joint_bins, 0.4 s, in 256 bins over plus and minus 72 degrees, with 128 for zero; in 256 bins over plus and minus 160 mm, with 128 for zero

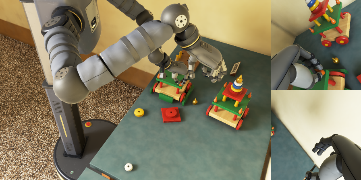R joints 111 66 -84 99 -98 82 -147, 559 -351 536, 0 0 -100, 100 0 0, 48, tips 15 16 124, 23 78 125, 6 79 125, -10 40 66, -21 39 59. L joints 45 15 -79 96 0 -94 82, 524 26 147, 14 14 -98, -97 -18 -16, 2, tips 15 -37 123, 24 -54 125, 6 -54 125, -10 -43 57, -21 -42 52. Torso joints 852. Base. Camera 447 -990 1101, -10 69 -71, 99 15 0

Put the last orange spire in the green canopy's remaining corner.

128 128 128 128 128 128 128 127 128 128 128 128 128 128 128 128 128 128 128 128 128 128 128 129 128 129 129 129 127 127 60 128 135 128 128 118 128 128 118 128 128 129 131 128 129 130 128 128 128 128
